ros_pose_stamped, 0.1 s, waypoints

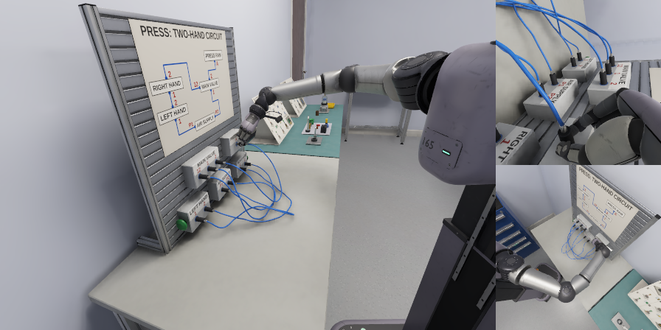R 508 -435 176, 49 -17 -86, 32 95 0, 3, tips 13 28 104, 14 49 106, 6 38 52, -8 36 47. Base. Camera 437 380 479, 6 -90 -44, -100 -3 -8
pose: {position: {x: 0.5076, y: -0.4352, z: 0.1764}, orientation: {x: 0.158, y: 0.950, z: -0.046, w: 0.264}}
gripper: {position: 0.0030}
thumb: {thumb_x: 0.0131, thumb_y: 0.0279, thumb_z: 0.1044}
index: {index_x: 0.0136, index_y: 0.0493, index_z: 0.1057}
middle: {middle_x: 0.0057, middle_y: 0.0378, middle_z: 0.0523}
ring: {ring_x: -0.0084, ring_y: 0.0363, ring_z: 0.0466}
base: {forward: 0.0000, left: 0.0000, turn_left: 0.000}

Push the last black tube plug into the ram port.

pose: {position: {x: 0.5108, y: -0.4369, z: 0.1764}, orientation: {x: 0.159, y: 0.950, z: -0.046, w: 0.265}}
gripper: {position: 0.0000}
thumb: {thumb_x: 0.0142, thumb_y: 0.0389, thumb_z: 0.1003}
index: {index_x: 0.0152, index_y: 0.0387, index_z: 0.1019}
ring: {ring_x: -0.0083, ring_y: 0.0356, ring_z: 0.0473}
base: {forward: -0.0003, left: 0.0000, turn_left: 0.000}
